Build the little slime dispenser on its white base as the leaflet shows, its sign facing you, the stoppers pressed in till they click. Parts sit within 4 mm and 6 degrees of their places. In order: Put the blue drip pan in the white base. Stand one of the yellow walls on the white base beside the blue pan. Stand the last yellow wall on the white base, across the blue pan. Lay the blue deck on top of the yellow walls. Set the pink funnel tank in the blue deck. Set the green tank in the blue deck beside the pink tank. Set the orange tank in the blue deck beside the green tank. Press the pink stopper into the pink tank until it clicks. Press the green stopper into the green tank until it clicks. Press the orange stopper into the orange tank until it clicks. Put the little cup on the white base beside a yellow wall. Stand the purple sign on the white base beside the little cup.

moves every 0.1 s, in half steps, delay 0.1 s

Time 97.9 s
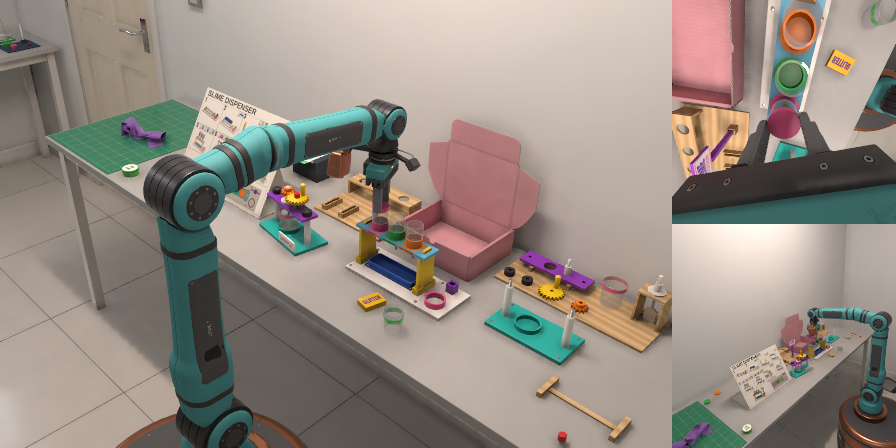C531 R531720624500600500461500408042

R497496499
hold
hold
hold
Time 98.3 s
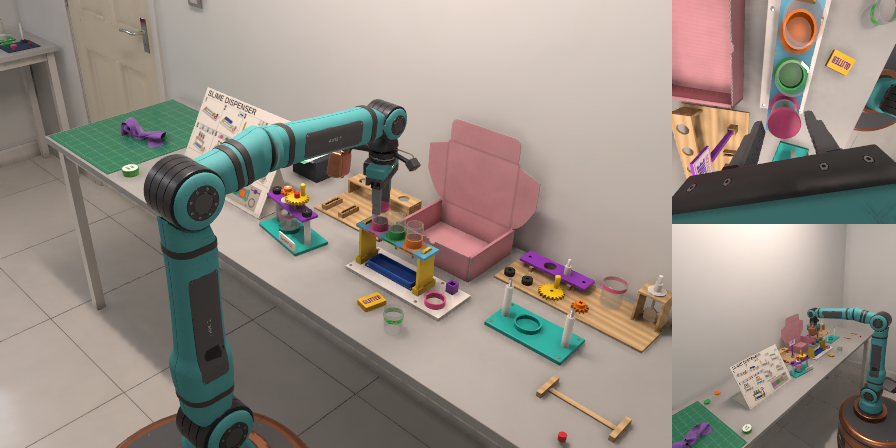C531 R531720624500600500461500408056

hold
R499492498
R497476499
R494454501
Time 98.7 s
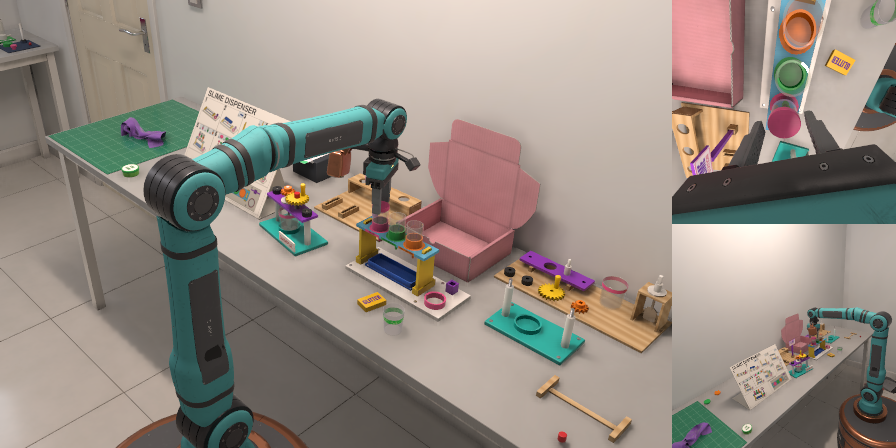C531 R531720624500600500461500408056

R474430511
R451414523
R423416539
R408426548
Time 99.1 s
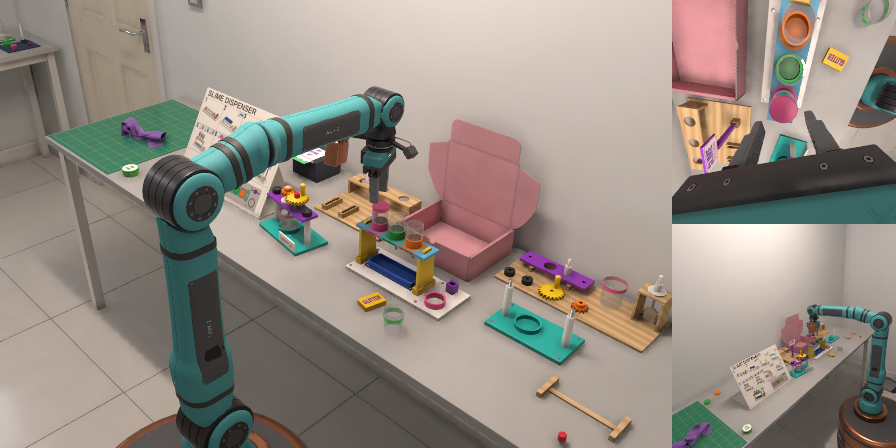C531 R529711625500600500461500408056

R409446547
R420462541500500500510
R439476530
R457484521
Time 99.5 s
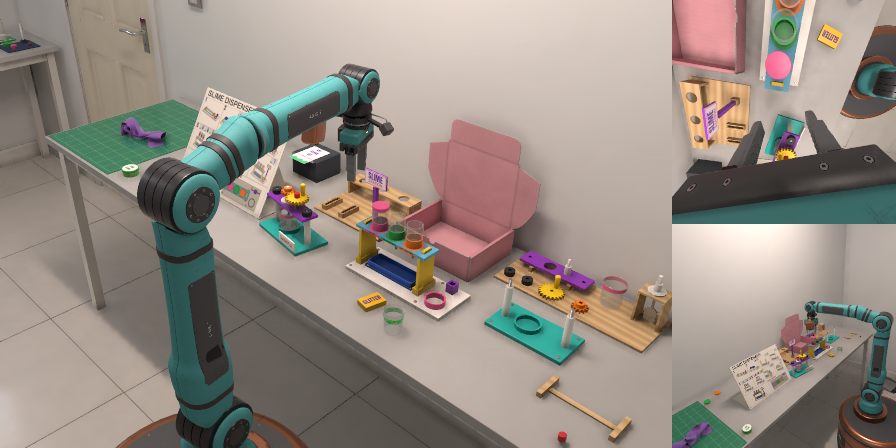C531 R515701633500600500461500408066

R472490512
R483492507
hold
hold
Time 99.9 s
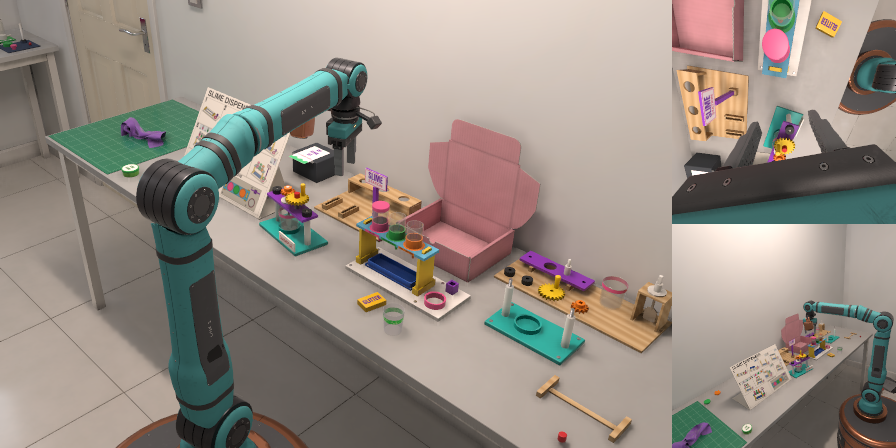C531 R509699636500600500461500408066

hold
hold
B500502500
B500507500
B500515500
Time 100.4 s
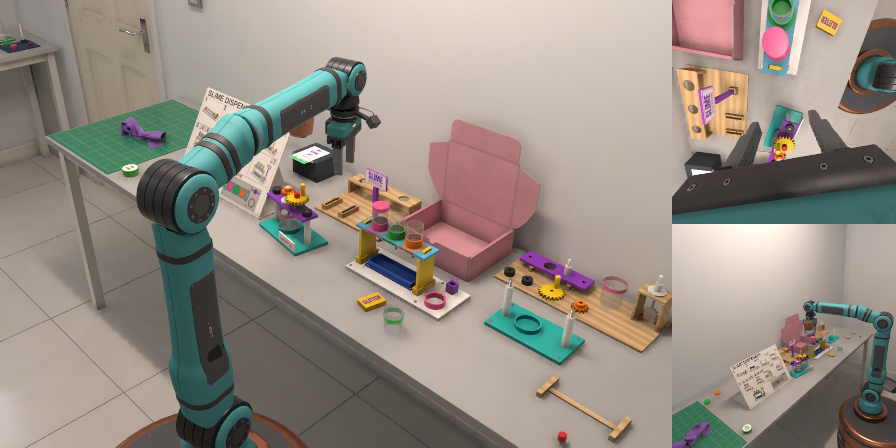C531 R508699636500600500461500408066

B501523500
B501531500
B501538500
B501545500
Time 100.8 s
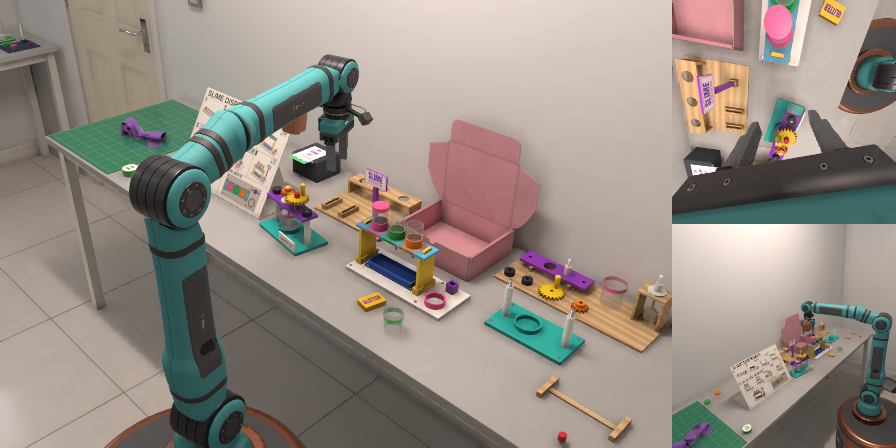C531 R503699642500600500461500408066

B501552500
B501557500
B501562500
R497498499 B501567500
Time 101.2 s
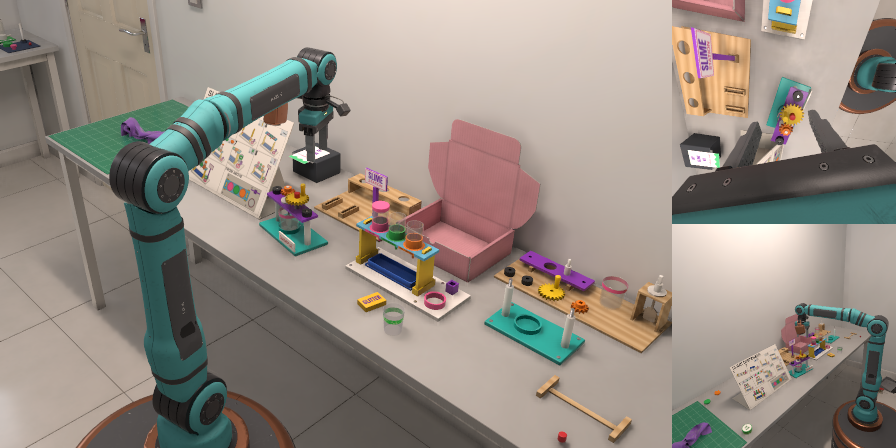C531 R489699657500600500461500408066

B501571500
B502573500
B502575500
B502576500
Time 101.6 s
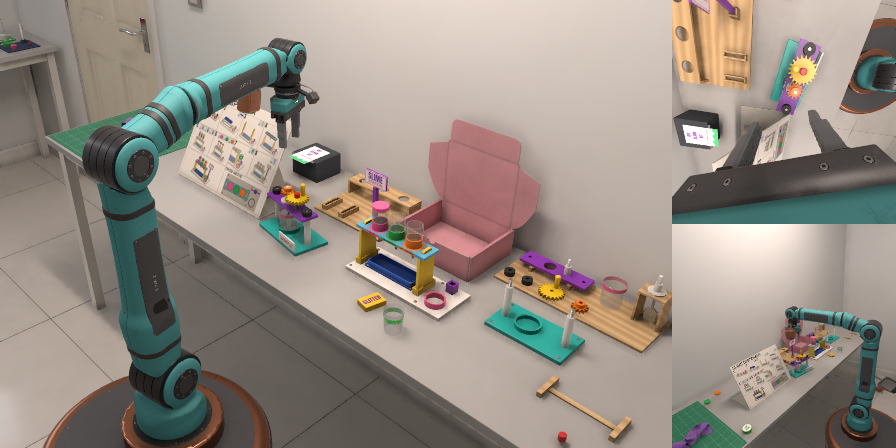C531 R469699678500600500461500408066

B501576500
B501575500
B501573500
B502570500
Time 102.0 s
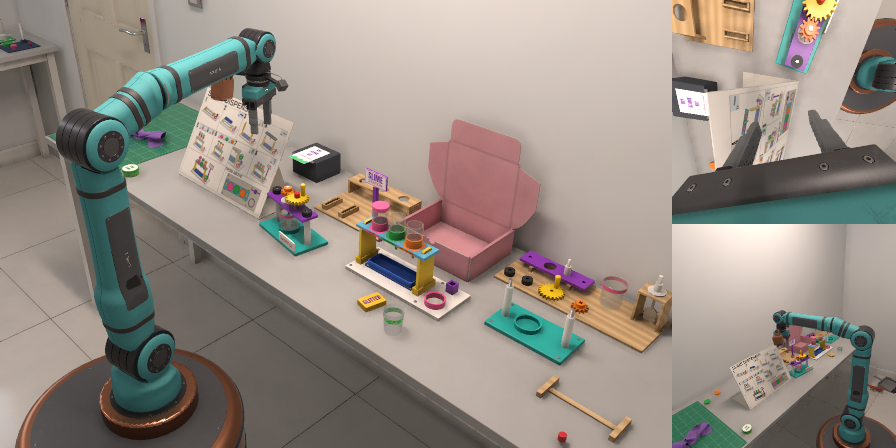C531 R448699701500600500461500408066

B502567500
B502563500
B501558500
B501552500
